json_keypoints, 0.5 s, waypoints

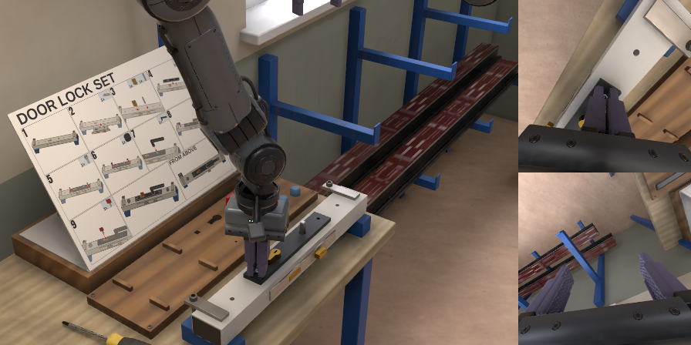R 547 -24 1226, 0 0 -100, 0 100 0, 94. L 124 412 977, 0 1 -100, 70 71 0, 7. Base. Camera -653 919 1719, 71 -47 -52, -55 -83 0
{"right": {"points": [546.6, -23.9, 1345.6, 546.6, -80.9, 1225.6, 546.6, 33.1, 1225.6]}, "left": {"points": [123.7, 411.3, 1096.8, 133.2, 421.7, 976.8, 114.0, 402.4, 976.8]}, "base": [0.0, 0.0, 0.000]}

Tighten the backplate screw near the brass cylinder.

{"left": {"points": [123.6, 412.1, 1096.9, 133.1, 409.2, 976.9, 114.0, 414.9, 976.9]}, "base": [-0.1, 0.2, 0.000]}
